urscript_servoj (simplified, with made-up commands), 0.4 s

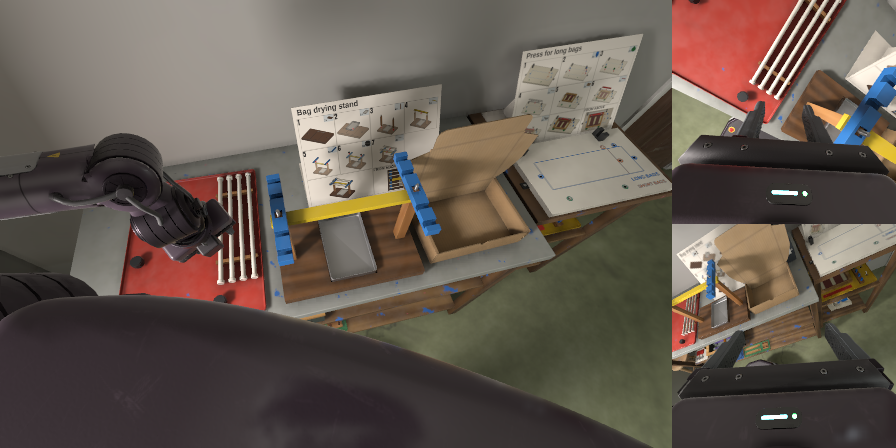R joints 71 132 -88 110 -34 44 -105, 319 -524 405, 65 42 -64, 33 -91 -26, 110. L joints 113 92 -136 142 -71 -37 13, 310 332 259, 29 16 -94, 83 -54 16, 51. Torso joints 911. Base. Head 17 60. Camera 115 20 805, 47 15 -87, 30 -96 0
right: servoj([1.2371, 2.2985, -1.5429, 1.9155, -0.5939, 0.7735, -1.8342])
right: rq_move(0)
left: servoj([1.9682, 1.6128, -2.3716, 2.4759, -1.2314, -0.6537, 0.2274])
left: rq_move(138)
set_torso([0.911])
set_base([0.000, 0.000, 0.0000])
set_head([0.3009, 1.0501])

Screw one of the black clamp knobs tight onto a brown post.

right: servoj([1.2373, 2.2954, -1.5420, 1.9160, -0.5941, 0.7690, -1.8317])
left: servoj([1.3564, 1.6537, -2.1574, 2.2497, -0.7815, -0.5732, 0.1689])
left: rq_move(145)
set_base([0.000, 0.000, -0.0002])
set_head([0.2996, 1.0499])
